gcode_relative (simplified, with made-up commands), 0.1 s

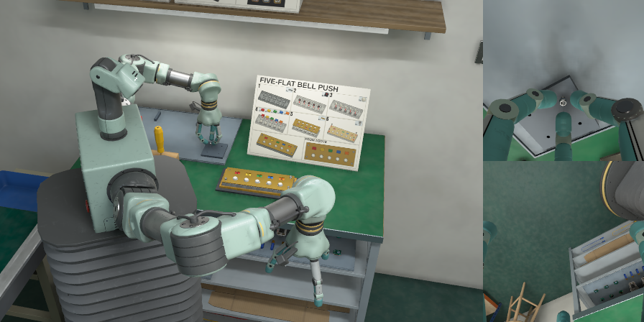R 383 -437 276, 0 0 -100, 0 100 0, 142, tips 0 -82 147, 71 41 147, -71 41 147. L 394 491 38, 0 0 -100, 49 87 0, 18, tips 0 17 146, 15 -8 147, -15 -9 147. Base. Camera -16 -1226 1254, 24 76 -60, 96 -30 0

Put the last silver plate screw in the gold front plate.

T2 G91 G1 X-0.3 Y-0.1 Z-1.5 A0.0 B0.0 C0.0 S9.0
T2 M100 (index) -1.0 1.0 0.0
